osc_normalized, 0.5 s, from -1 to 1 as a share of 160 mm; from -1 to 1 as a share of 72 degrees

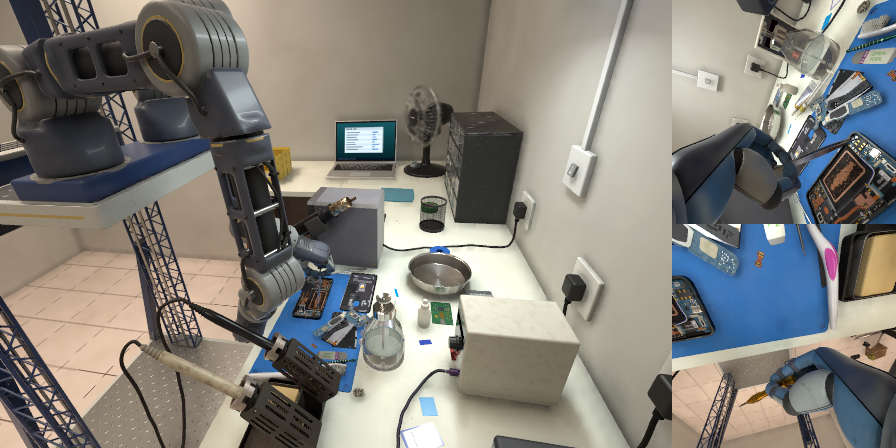R 505 -173 61, -60 71 -36, -11 -51 -85, 0, tips 20 36 102, 20 49 106, 4 40 103, -9 32 50. L 631 -41 77, 8 35 -93, -99 -7 -11, 0, tips 15 -30 91, 16 -43 92, 5 -37 60, -8 -34 53. Camera 813 -630 516, -21 87 -45, 98 20 -6

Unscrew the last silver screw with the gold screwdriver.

[0.000, 0.000, 0.000, 0.000, 0.000, 0.000, 1.00, 0.000, 0.000, 0.000, 0.000, 0.000, 0.000, 0.000, 0.000, 0.000, 0.000, 0.000, 0.000, -0.001, 0.001, -0.010, 0.000, 0.000, 0.000, 1.00, 0.000, 0.000, 0.000, 0.000, 0.000, 0.000, 0.000, 0.000, 0.000, 0.000, 0.000, 0.000]
